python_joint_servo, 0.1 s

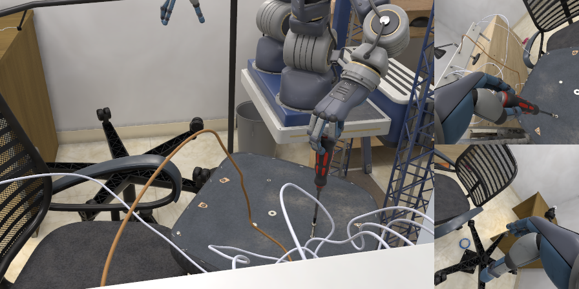R joints -19 -14 10 132 -29 32 50, 521 8 952, 0 0 -100, 100 0 0, 81, tips 13 -10 103, 18 89 104, 3 90 105, -11 90 102. L joints 51 19 -42 114 -112 -51 75, 338 582 880, 4 3 -100, -87 -49 -5, 21, tips 11 -19 104, 20 -52 105, 6 -54 105, -8 -36 47. Torso joints 359. Camera 650 1224 1289, -16 -84 -51, -98 18 1
right.servo_j([-0.332, -0.242, 0.177, 2.299, -0.503, 0.563, 0.874])
right.gripper.move(0.081)
right.move_thumb(0.013, -0.010, 0.103)
right.move_index(0.018, 0.089, 0.104)
right.move_middle(0.003, 0.090, 0.105)
right.move_ring(-0.011, 0.090, 0.102)
left.servo_j([0.883, 0.338, -0.731, 1.990, -1.959, -0.885, 1.303])
left.gripper.move(0.021)
left.move_thumb(0.011, -0.019, 0.104)
left.move_index(0.020, -0.052, 0.105)
left.move_middle(0.006, -0.054, 0.105)
left.move_ring(-0.008, -0.036, 0.047)
torso.move(0.359)

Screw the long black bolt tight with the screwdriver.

left.servo_j([0.729, 0.258, -0.791, 2.098, -1.918, -0.556, 1.588])
left.gripper.move(0.007)
left.move_thumb(0.013, -0.041, 0.097)
left.move_index(0.019, -0.046, 0.102)
left.move_middle(0.005, -0.041, 0.099)
